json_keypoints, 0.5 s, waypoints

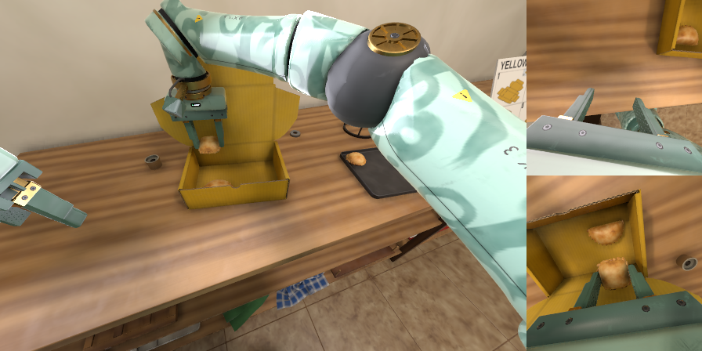R 618 65 120, 7 0 -100, 3 100 0, 49. L 409 261 160, 17 0 -99, -17 -99 -3, 70. Base. Camera 237 -12 367, 70 -11 -70, -15 -99 0
{"right": {"points": [610.0, 64.6, 240.2, 617.1, 30.5, 120.3, 618.8, 99.4, 120.6]}, "left": {"points": [388.2, 261.4, 278.6, 401.1, 217.0, 159.1, 416.0, 305.5, 161.6]}, "base": [0.0, 0.0, 0.000]}

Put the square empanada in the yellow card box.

{"right": {"points": [613.0, 66.9, 164.2, 620.0, 34.0, 44.3, 621.8, 100.2, 44.5]}, "left": {"points": [387.1, 261.6, 277.7, 400.9, 217.2, 158.3, 415.6, 305.7, 160.8]}, "base": [0.0, 0.1, 0.000]}
